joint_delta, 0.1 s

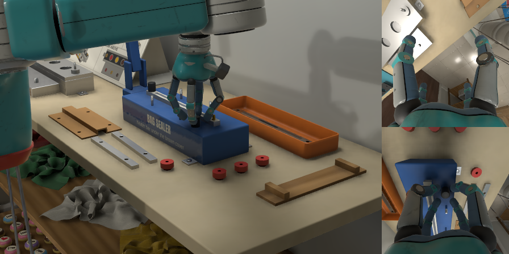R joints 88 56 -84 105 -85 79 116, 453 -193 84, -1 0 -100, -65 76 1, 31, tips 0 -22 123, 22 0 123, 0 22 123, -22 0 123. L joints 72 91 -52 130 -73 93 -32, 339 336 191, 0 0 -100, 0 -100 0, 126, tips 0 73 123, 73 0 123, 0 -73 123, -73 0 123. Torso joints 384. Camera -275 -1090 495, 58 73 -35, 78 -63 -2

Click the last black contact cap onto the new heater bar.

R495498497500494495501491t500505500i496500500m500495500r505500500
